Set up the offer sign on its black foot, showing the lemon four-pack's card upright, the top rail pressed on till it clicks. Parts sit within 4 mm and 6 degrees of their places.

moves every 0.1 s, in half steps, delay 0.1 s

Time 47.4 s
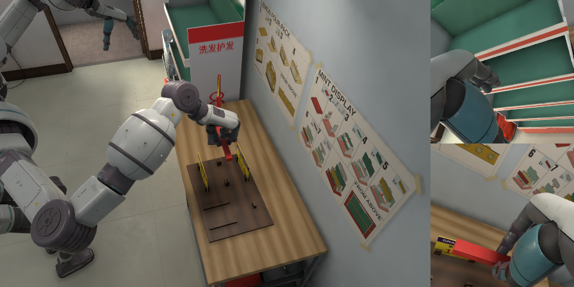C548 R504690426504600501600496502002t520542653i525573655m509555579e407677341 L400674547500600499423499436119t521514652i530370654m506370654e298650605

R492448600500508500500
R492450603500508500500
R493456606500508500500
R493462606501506498500t510541481i508460479m500501499
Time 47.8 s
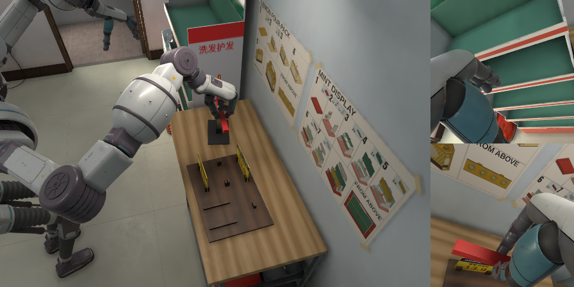C548 R503681444504600501600496496002t520542653i525573655m509555579e412664351 L400674547500600499423499436119t521514652i530370654m506370654e298650605

R491468607501506498500
R493476609501508498500e525442586
R493482611500508500500e524448590
R492494610500508500500e523454592
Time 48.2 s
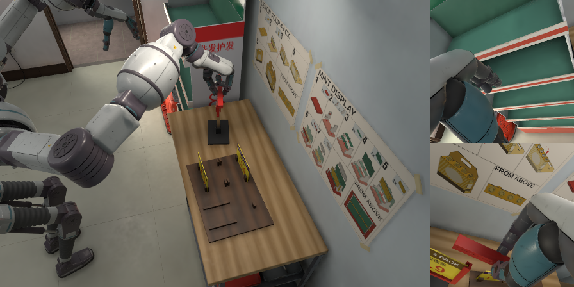C548 R501675470504600500599496490003t522541653i524572655m509556578e419647373 L400674547500600499423499436119t521514652i530370654m506370654e298650605

R491502607501508498500e518458591
R493516590501506498500e515474575
R496526561500504500500e512490551
R497528531
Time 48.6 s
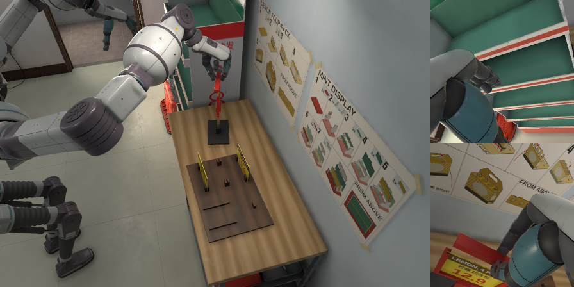C548 R500677487504600500599496486003t523541653i524572655m509556578e421641386 L400674548500600499423499436119t521514652i530370654m506370654e298650605

R499522510
R501512498501500498500
hold
R500500500
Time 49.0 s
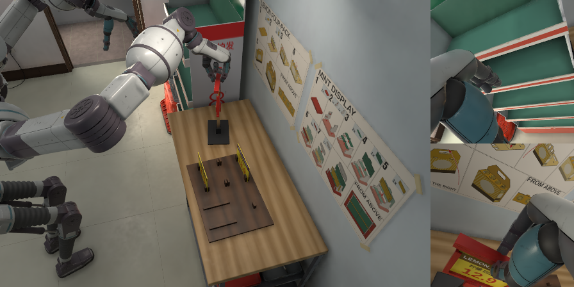C548 R500681489504600500599496485003t523541653i524572655m509556578e422641389 L400674547500600499423499436119t521514652i530370654m506370654e298650605

hold
hold
R500502500
R500504497500498500500
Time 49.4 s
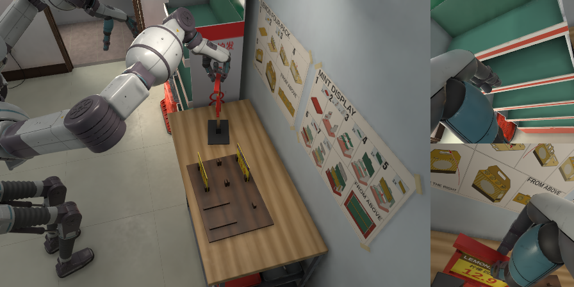C548 R500681490504600500599496485003t523541653i524572655m509556578e422641389 L400674547500600499423499436119t521514652i530370654m506370654e298650605

R501506496498496499500
R503508497498496499500
R501510498498496499500
R501512498498496499500
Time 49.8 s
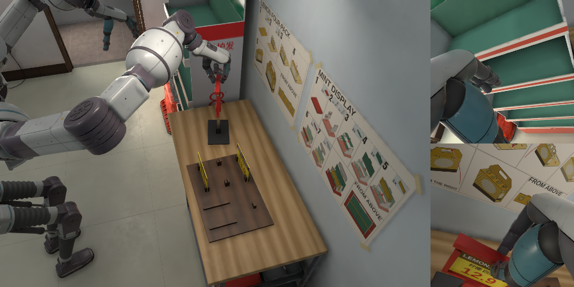C548 R500682489505600499599495488003t523541653i524572655m509556578e423642388 L400674547500600499423499436119t521514652i530370654m506370654e298650605

R501512498
R501510498500498500500
R501508498
R501508498
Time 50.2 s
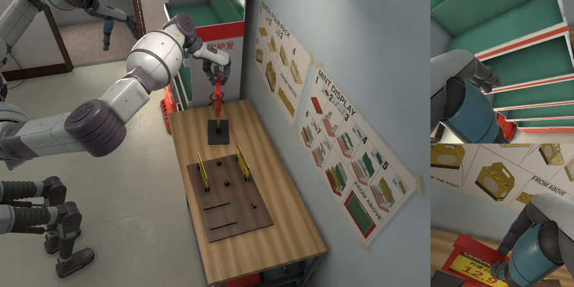C548 R501684489506600499599494490003t523541653i524572655m509556578e423643387 L400674547500600499423499436119t521514652i530370654m506370654e298650605

R500508500
R500508500
R500508500
hold
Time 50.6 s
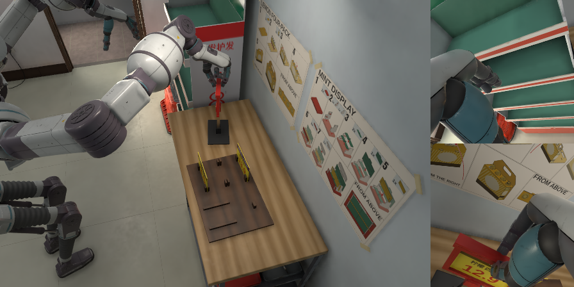C548 R501686489506600499599494490003t523541653i524572655m509556578e423644387 L400674547500600499423499436119t521514652i530370654m506370654e298650605

hold
R500502500500494500500
R501506498500490500500
R501512498500490500500
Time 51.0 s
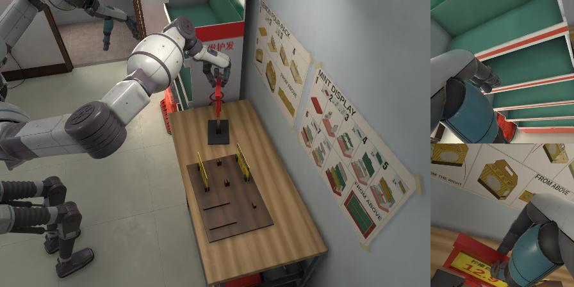C548 R501686489506600499600494493003t523541653i524573655m509556578e423644386 L400674547500600499423499436119t521514652i530370654m506370654e298650605

R501520498
R501526498t505541480
R503530500
R504532501t503541481i508459478
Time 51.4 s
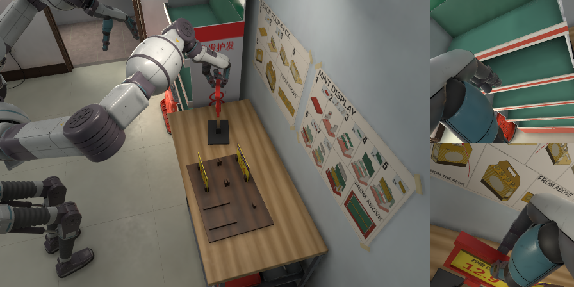C548 R500687489506600500600494496002t523542653i524573655m509556578e423645384 L399674547500600499423500436119t521514652i530370654m506370654e298650605

R507530501
R506520499
R506510499
R506504499
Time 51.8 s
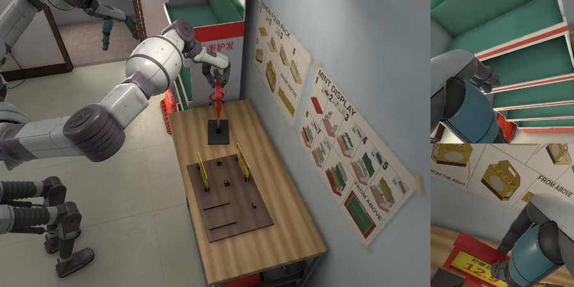C548 R500687489506600500600494495002t523542653i525573655m509556578e423645385 L400674547500600499423500436119t521514652i530370654m506370654e298650605

R504500501
hold
hold
hold
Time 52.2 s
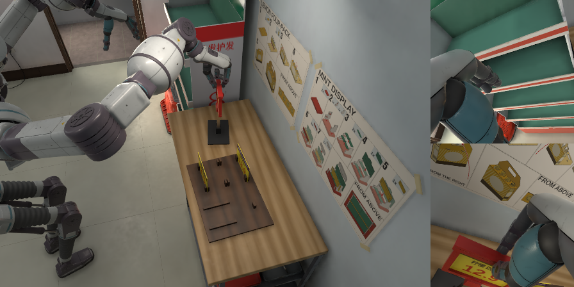C548 R501687489506600500600494496002t521542652i525573655m509556578e423645385 L400674547500600499423499436119t521514652i530370654m506370654e298650605

R500500500t503522493i503478492
Rt501500500i500499500
R500500500t500499500i500501500
R500500500
Rt500500499i500500499
